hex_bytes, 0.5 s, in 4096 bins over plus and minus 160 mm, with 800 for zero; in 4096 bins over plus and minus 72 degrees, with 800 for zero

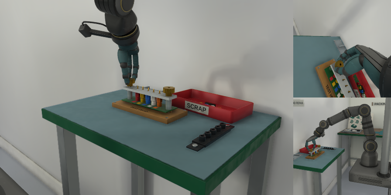R -45 132 649, 0 100 2, 29 -2 96, 19, tips 12 22 104, 20 53 105, 6 55 105. Base. Camera 206, 0 27 96, 100 0 0

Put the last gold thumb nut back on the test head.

7EB80F7FB7F8804CB6F2A800800800800800800800800800800800800
